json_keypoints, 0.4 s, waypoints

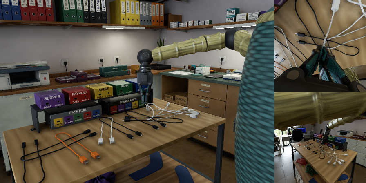R 684 -337 104, -13 26 -96, -91 -42 1, 3. Base. Camera 132 565 398, 54 -81 -23, -84 -55 -2
{"arm": {"points": [699.7, -368.2, 219.3, 694.8, -332.3, 104.3, 674.2, -341.9, 104.5]}, "base": [0.0, 0.0, 0.000]}

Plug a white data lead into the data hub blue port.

{"arm": {"points": [678.6, -324.2, 179.0, 678.0, -300.4, 60.9, 659.9, -308.9, 61.0]}}
